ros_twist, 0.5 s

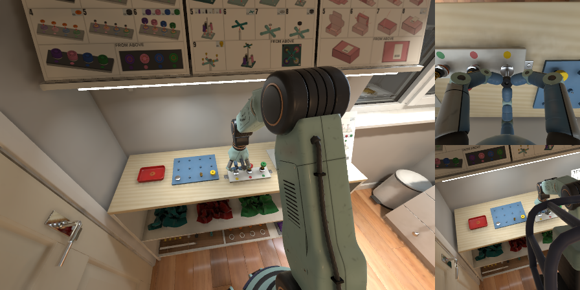R 458 -121 63, 1 0 -100, 73 68 0, 16, tips 0 -17 132, 13 7 132, -14 7 132. Base. Head -25 42. Camera 48 175 666, 67 -31 -67, -42 -91 0

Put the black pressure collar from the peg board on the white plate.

twist: {linear: {x: 0.000, y: 0.002, z: -0.044}, angular: {x: 0.00, y: 0.00, z: 0.00}}
gripper: {position: 0.012}
thumb: {thumb_x: 0.000, thumb_y: 0.000, thumb_z: 0.000}
index: {index_x: 0.002, index_y: -0.001, index_z: 0.002}
middle: {middle_x: 0.000, middle_y: 0.000, middle_z: 0.000}
cmd_vel: {linear: {x: 0.000, y: 0.000}, angular: {z: 0.000}}
head: {pan: 0.00, tilt: 0.00}
